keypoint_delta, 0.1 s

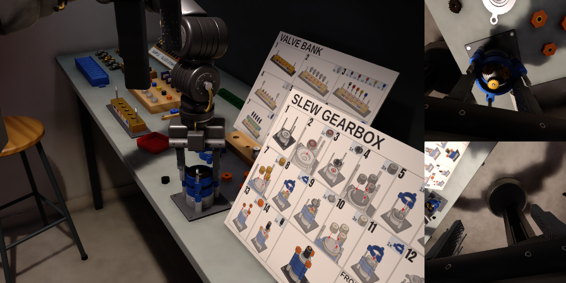R -56 123 425, 0 100 0, -16 0 -99, 110. L -35 491 808, 0 100 0, 100 0 -6, 58. Camera 567, -1 46 89, 100 1 0

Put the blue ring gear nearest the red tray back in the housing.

R499500500 L499509500495500500506500499
